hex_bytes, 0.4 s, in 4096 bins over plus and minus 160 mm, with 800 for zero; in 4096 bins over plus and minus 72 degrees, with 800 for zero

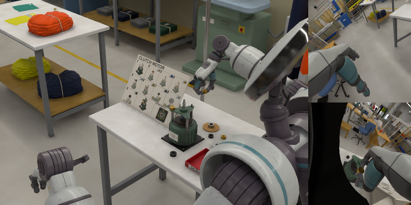R 241 915 1700, 1 100 -1, -86 0 -51, 7, tips 23 37 133, 27 75 135, 9 55 79. L -348 923 983, 0 100 0, 69 0 -73, 119, tips 21 13 152, 30 -130 154, 6 -130 154. Base. Camera 1924, 0 49 87, 100 0 0

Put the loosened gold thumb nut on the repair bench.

6773098BD7FE80594AFFF80B7FF7F380080080080080D7F4800800800800800800000800800800800800800800800800800800800
